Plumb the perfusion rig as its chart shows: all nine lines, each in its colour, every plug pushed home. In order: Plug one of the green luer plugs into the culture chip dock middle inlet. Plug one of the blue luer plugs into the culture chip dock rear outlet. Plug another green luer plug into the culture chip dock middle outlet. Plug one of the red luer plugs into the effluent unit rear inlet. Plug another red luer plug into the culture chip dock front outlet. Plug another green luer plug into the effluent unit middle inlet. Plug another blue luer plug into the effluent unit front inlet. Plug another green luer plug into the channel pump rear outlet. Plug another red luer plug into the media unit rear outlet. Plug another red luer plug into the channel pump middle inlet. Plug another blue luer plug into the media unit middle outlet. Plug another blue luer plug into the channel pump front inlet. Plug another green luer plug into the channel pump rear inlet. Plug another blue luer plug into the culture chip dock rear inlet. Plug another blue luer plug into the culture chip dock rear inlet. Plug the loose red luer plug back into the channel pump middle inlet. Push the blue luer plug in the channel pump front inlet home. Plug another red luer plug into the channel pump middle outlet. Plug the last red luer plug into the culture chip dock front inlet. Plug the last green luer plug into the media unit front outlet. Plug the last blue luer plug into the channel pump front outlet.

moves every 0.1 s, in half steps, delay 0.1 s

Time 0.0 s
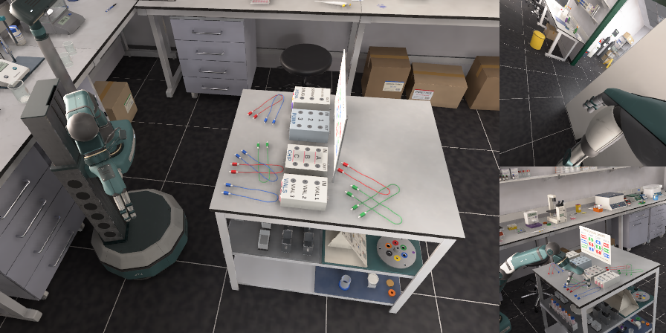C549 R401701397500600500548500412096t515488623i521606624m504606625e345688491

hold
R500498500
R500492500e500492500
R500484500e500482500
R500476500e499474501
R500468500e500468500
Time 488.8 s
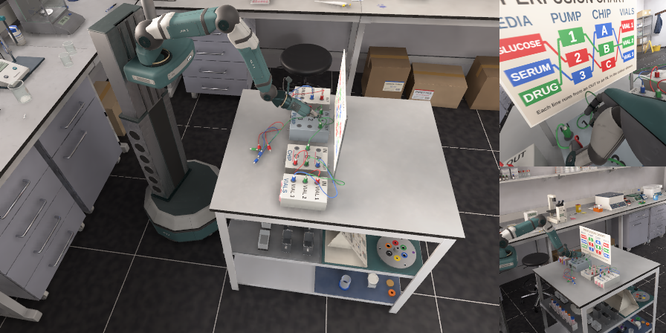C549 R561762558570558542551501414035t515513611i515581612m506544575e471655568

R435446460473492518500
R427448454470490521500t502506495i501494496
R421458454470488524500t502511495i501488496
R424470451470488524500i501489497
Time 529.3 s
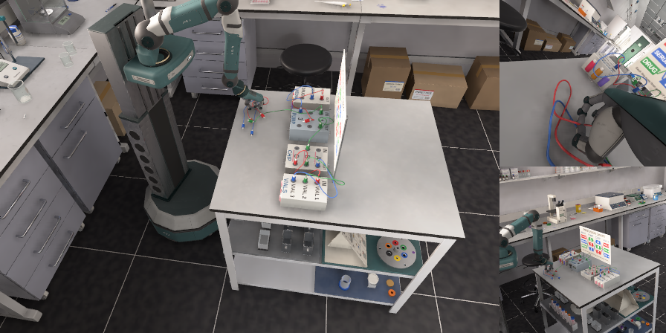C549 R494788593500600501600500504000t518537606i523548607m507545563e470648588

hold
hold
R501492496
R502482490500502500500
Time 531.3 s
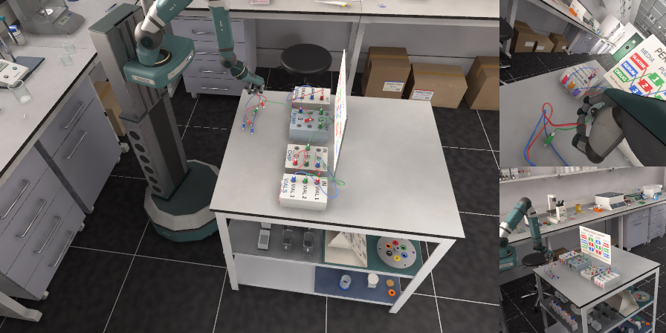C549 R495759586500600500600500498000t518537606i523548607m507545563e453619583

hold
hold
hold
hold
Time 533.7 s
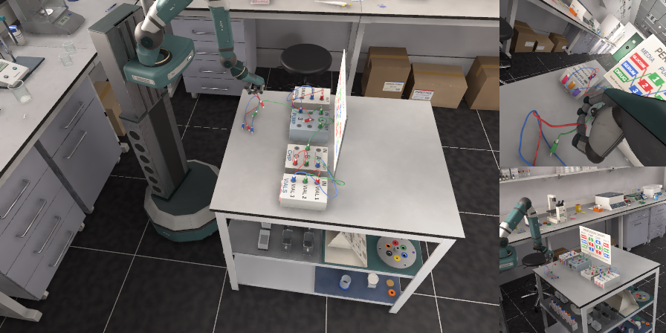C549 R495759586500600500600500498000t518537606i523548607m507545563e453619583

hold
hold
hold
hold
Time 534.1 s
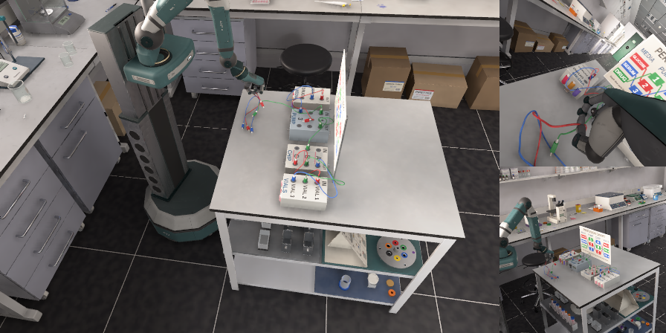C549 R495759586500600500600500498000t518537606i523548607m507545563e453619583

hold
hold
hold
hold
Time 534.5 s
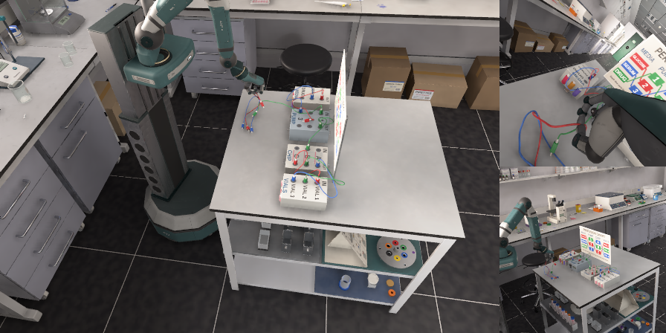C549 R495759586500600500600500498000t518537606i523548607m507545563e453619583

hold
hold
hold
hold
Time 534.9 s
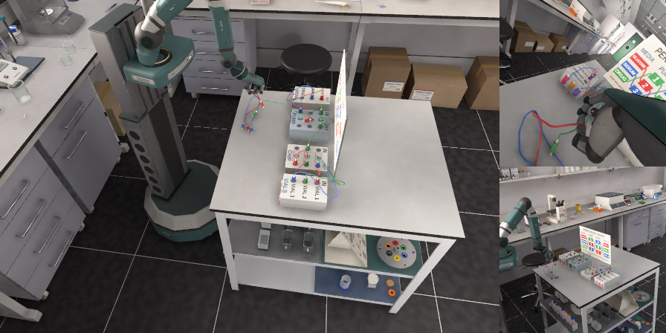C549 R495759586500600500600500498000t518537606i523548607m507545563e453619583

hold
hold
hold
hold
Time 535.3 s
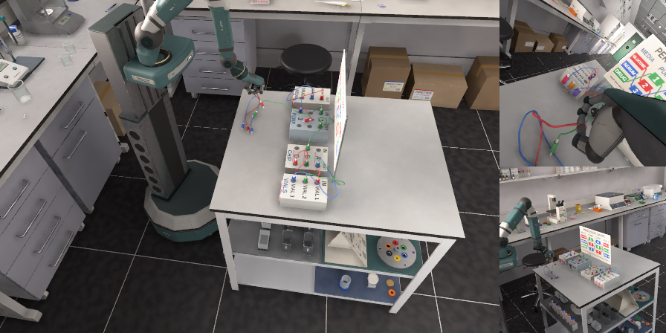C549 R495759586500600500600500498000t518537606i523548607m507545563e453619583

hold
hold
hold
hold
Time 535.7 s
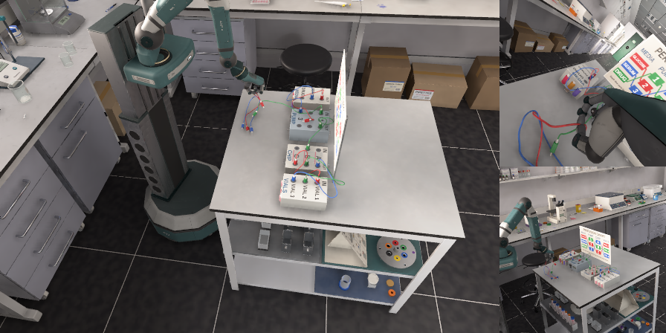C549 R495759586500600500600500498000t518537606i523548607m507545563e453619583

hold
hold
hold
hold
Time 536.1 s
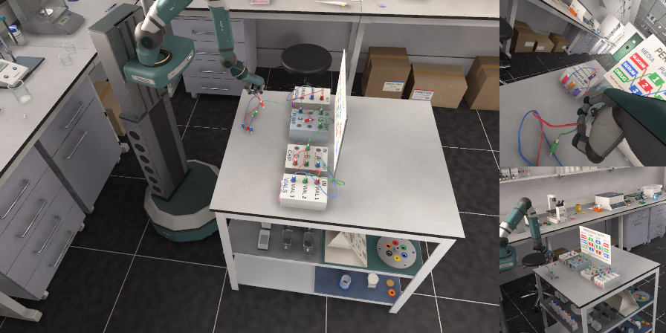C549 R495759586500600500600500498000t518537606i523548607m507545563e453619583

hold
hold
hold
hold
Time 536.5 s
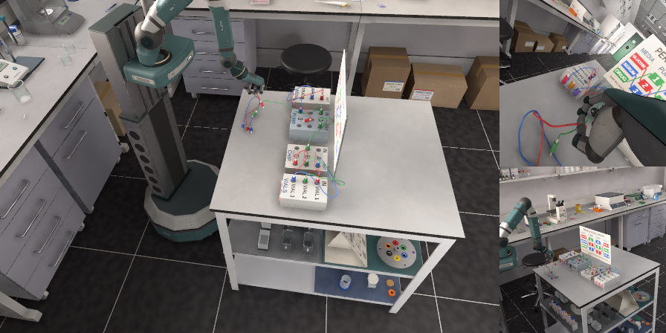C549 R495759586500600500600500498000t518537606i523548607m507545563e453619583

hold
hold
hold
hold
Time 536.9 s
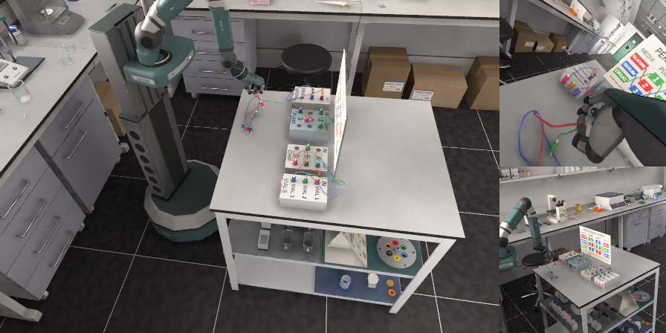C549 R495759586500600500600500498000t518537606i523548607m507545563e453619583

hold
hold
hold
hold
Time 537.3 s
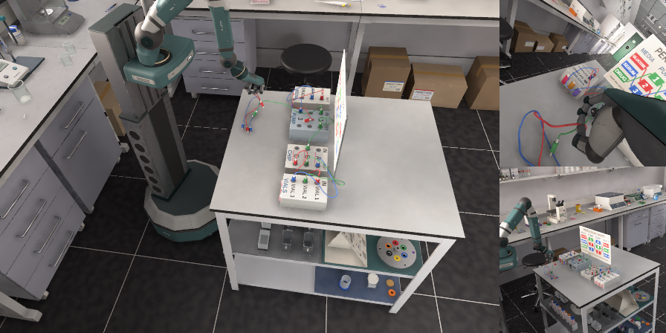C549 R495759586500600500600500498000t518537606i523548607m507545563e453619583

hold
hold
hold
hold
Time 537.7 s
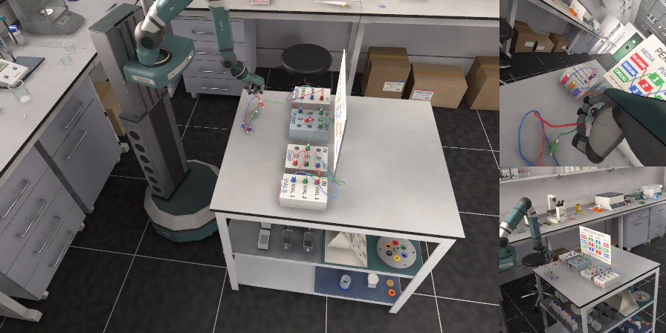C549 R495759586500600500600500498000t518537606i523548607m507545563e453619583

hold
hold
hold
hold
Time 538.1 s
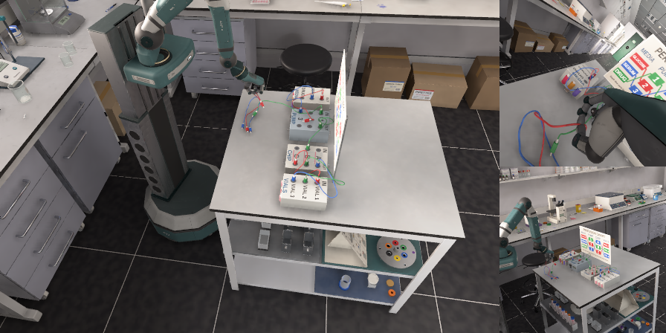C549 R495759586500600500600500498000t518537606i523548607m507545563e453619583

hold
hold
hold
hold
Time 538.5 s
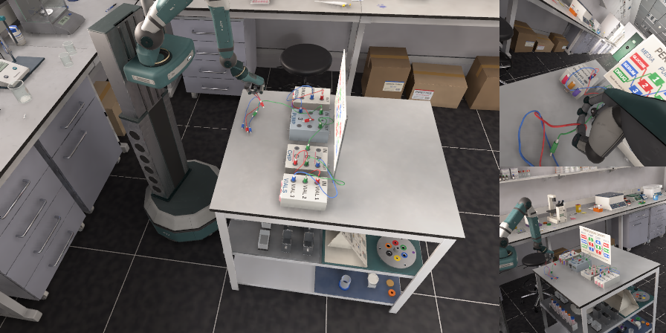C549 R495759586500600500600500498000t518537606i523548607m507545563e453619583

hold
R497494489500502500500
R495488477500506500500
R491480465500510500500
